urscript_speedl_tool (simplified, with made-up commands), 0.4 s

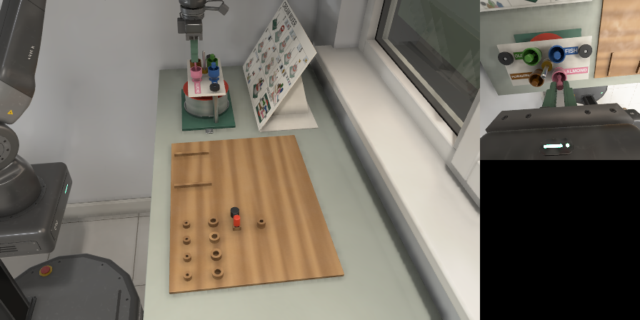R -134 566 1113, -3 100 -4, 12 -3 -99, 13. Base. Camera 773, 0 66 75, 100 0 0

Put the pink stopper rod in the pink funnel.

speedl(in_tool([0.002, -0.001, 0.048, 0.00, 0.00, 0.00]), a=5)
rq_move(234)
set_base([0.000, 0.000, 0.000])
